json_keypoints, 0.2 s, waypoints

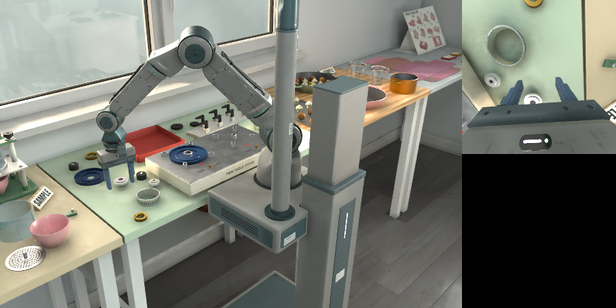R 403 388 54, -1 -1 -100, 17 99 -1, 67. Base. Camera -801 1013 795, 66 -61 -44, -69 -73 -1
{"arm": {"points": [403.7, 389.7, 174.3, 395.5, 345.4, 54.9, 410.4, 431.3, 53.8]}, "base": [0.0, 0.0, 0.000]}

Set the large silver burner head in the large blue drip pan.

{"arm": {"points": [410.3, 386.3, 176.1, 402.9, 341.8, 56.7, 416.3, 427.9, 55.6]}, "base": [0.0, 0.0, 0.001]}
